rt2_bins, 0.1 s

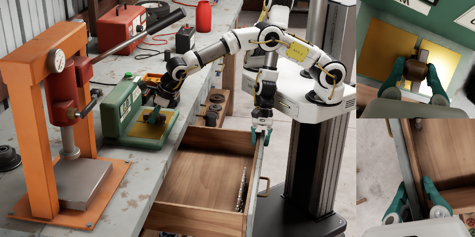R 305 133 83, 35 35 -87, 71 -71 0, 24. L 639 -45 204, 36 -24 -90, -61 -79 -4, 39. Camera 1320 1232 964, -46 -75 -47, -85 53 -1

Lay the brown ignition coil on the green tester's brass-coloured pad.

0 128 128 128 128 128 128 255 128 128 128 128 128 128 35
